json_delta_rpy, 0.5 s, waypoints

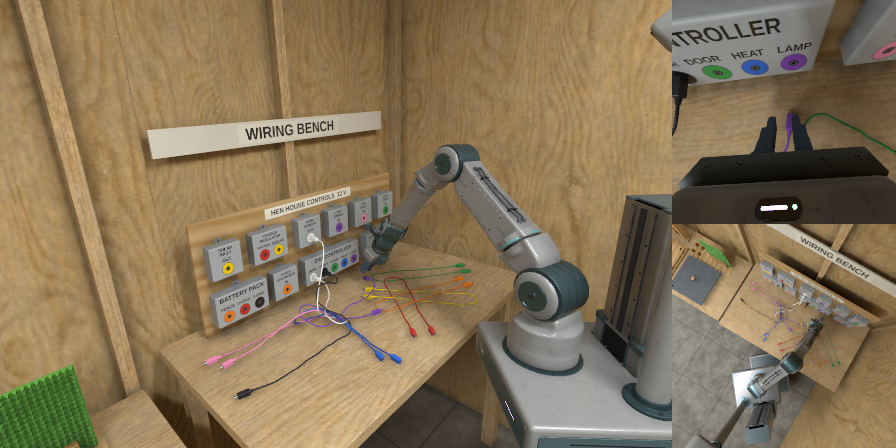R 468 -526 56, 42 -38 -83, -67 -74 0, 21. Base. Camera 445 765 658, 9 -95 -31, -100 -8 -5

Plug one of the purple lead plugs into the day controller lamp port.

{"arm": {"position": {"x": -5.7, "y": -4.9, "z": -25.8}, "rotation": {"roll": 3.7, "pitch": 4.1, "yaw": -10.1}}, "base": {"forward": 0.2, "left": 0.0, "turn_left": 0.0}}
